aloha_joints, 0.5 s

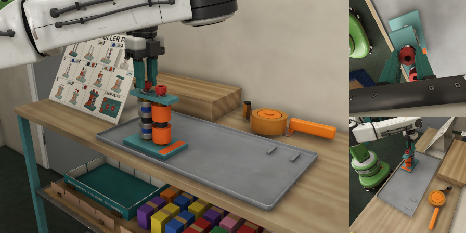R joints 35 100 -91 103 -80 87 -25, 751 134 186, 0 0 -100, 100 3 0, 29. Torso joints 405. Camera 248 -585 432, 60 71 -37, 76 -64 0
[0.615, 1.749, -1.585, 1.796, -1.399, 1.518, -0.428, 0.31, 0.405]

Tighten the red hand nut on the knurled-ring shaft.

[0.614, 1.826, -1.656, 1.800, -1.340, 1.433, 0.765, 0.20, 0.405]
